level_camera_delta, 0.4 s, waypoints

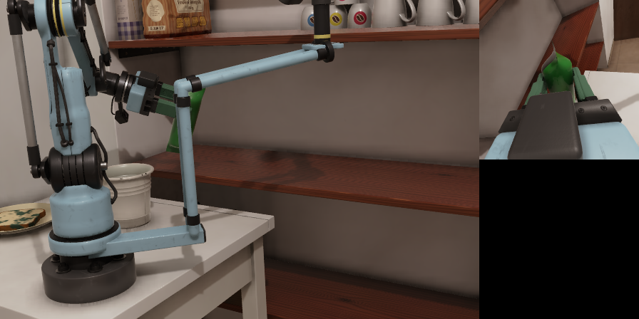R -128 192 1306, 93 35 9, -5 37 -93, 53. Camera 380, -1 24 97, 100 6 0

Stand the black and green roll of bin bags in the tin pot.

R371478489462470472490
